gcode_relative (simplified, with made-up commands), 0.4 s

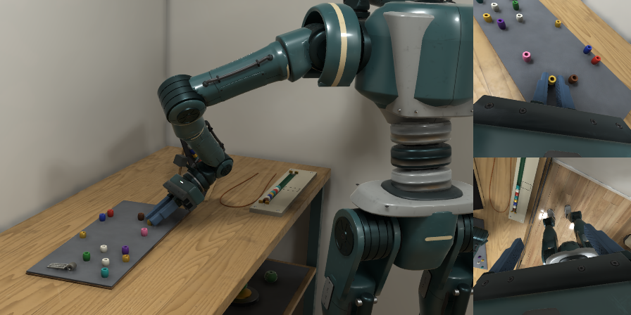R 284 49 361, 0 0 -100, 0 -100 0, 110. L 208 560 23, -23 79 -57, 96 27 -1, 15. Base. Camera -1216 732 601, 93 -24 -28, -24 -97 4

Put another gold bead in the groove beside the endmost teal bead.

T2 G91 G1 X4.3 Y-20.0 Z23.5 A-3.1 B-2.3 C1.6 S12.5
